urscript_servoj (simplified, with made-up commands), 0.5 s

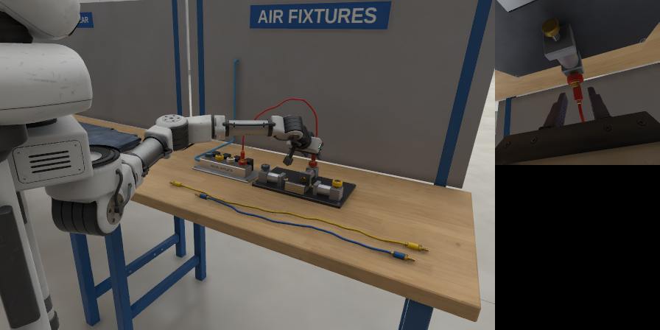R joints -46 99 93 74 -55 -58 -62, 1012 161 103, 74 28 -61, -35 94 0, 39. Torso joints 557. Camera 156 -655 490, 54 77 -35, 83 -56 2
servoj([-0.8098, 1.7364, 1.6252, 1.2941, -0.9679, -1.0073, -1.0783])
rq_move(164)
set_torso([0.557])

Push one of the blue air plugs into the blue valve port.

servoj([-0.9113, 1.7924, 1.5912, 1.4750, -1.0631, -1.0908, -1.0121])
set_torso([0.559])
